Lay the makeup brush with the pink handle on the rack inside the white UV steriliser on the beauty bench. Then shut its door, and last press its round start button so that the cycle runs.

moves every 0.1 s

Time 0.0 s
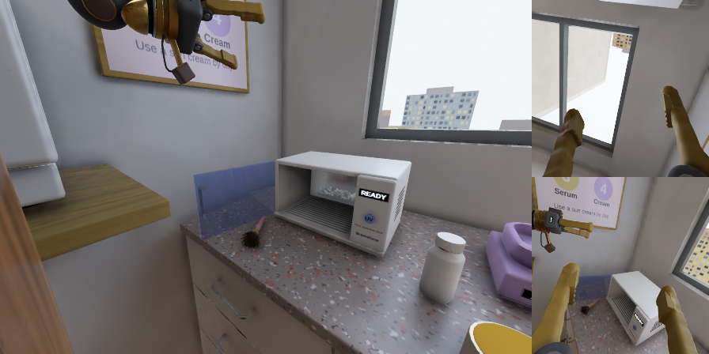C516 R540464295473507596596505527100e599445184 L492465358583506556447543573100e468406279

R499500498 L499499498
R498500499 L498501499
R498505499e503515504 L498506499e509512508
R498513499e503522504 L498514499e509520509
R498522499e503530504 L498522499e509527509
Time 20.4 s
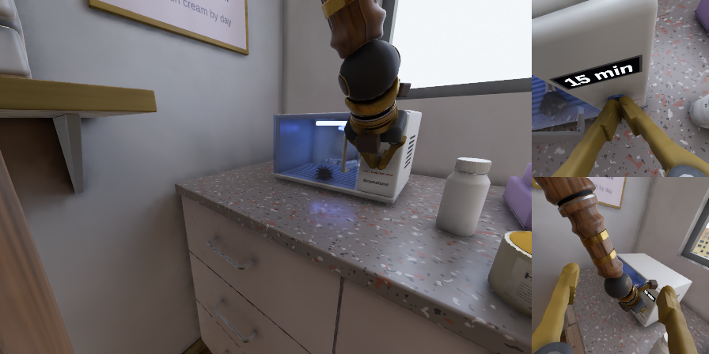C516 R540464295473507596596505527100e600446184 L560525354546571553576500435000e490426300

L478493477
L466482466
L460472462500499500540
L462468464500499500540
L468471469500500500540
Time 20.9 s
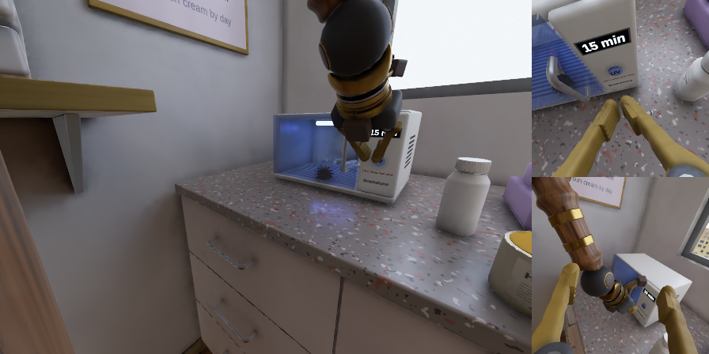C516 R540464295473507596596505527100e600446184 L549518342546570554576500435011e479416294

L478480480500500500540
L488489490500500501540
hold
hold
hold
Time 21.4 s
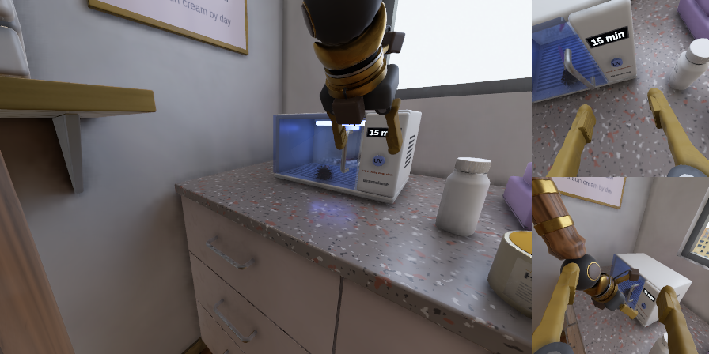C516 R540464295473507596596505527100e600446184 L544513337546571554576500435070e474411288

R498499499
L498500499
hold
hold
hold
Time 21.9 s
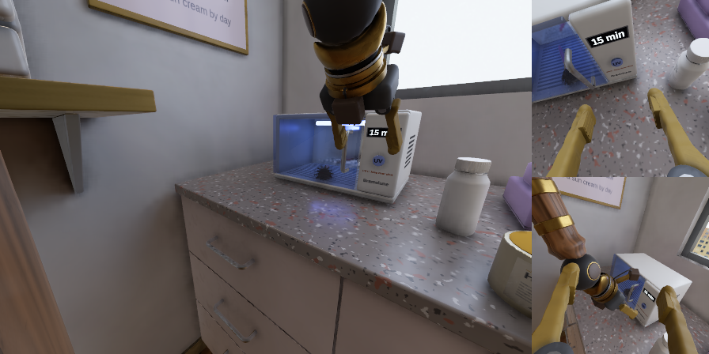C516 R540464295473507596596505527100e600446184 L544513337546571554576500435070e474411288

hold
hold
hold
hold
hold
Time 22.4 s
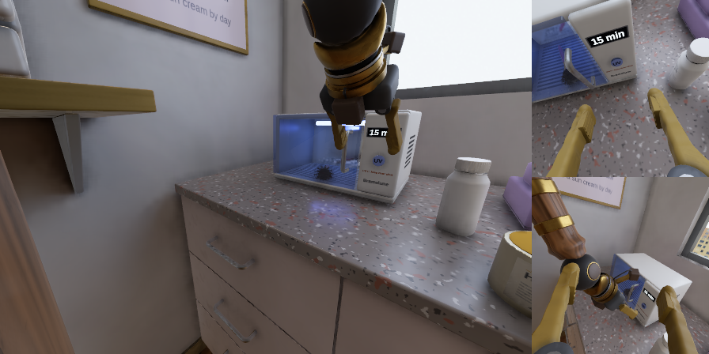C516 R540464295473507596596505527100e600446184 L544513337546571554576500435070e474411288

done
